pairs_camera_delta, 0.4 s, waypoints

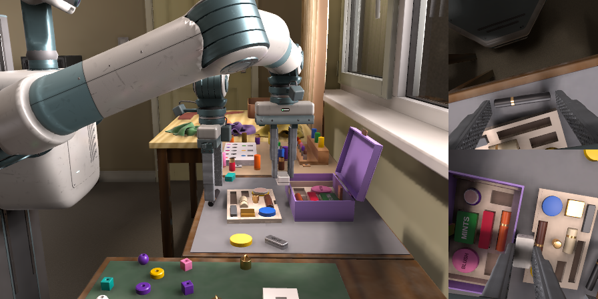R 138 54 948, 1 97 23, -100 1 0, 26. L -26 96 1002, 2 97 24, 16 -24 96, 99. Base. Camera 1091, -2 -97 -23

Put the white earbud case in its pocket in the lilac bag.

R: position x=+51 y=-11 z=+56 rotation rx=+0.1 ry=+2.8 rz=+0.3 grip=-7 | L: position x=+0 y=+0 z=+0 | base forward=+0 left=+0 turn_left=+0.0
